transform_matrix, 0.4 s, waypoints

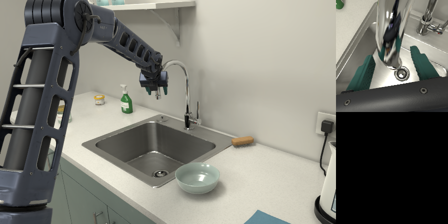R 940 403 1147, 52 42 -75, 63 -78 0, 60. Camera 112 -558 1513, 64 69 -34, 72 -69 -5
matrix: 0.580 0.630 0.517 0.940 0.469 -0.776 0.421 0.403 0.666 -0.002 -0.746 1.147; gripper: 0.060

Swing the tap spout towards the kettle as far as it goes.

matrix: 0.578 0.630 0.518 0.943 0.468 -0.777 0.422 0.404 0.668 -0.001 -0.744 1.147
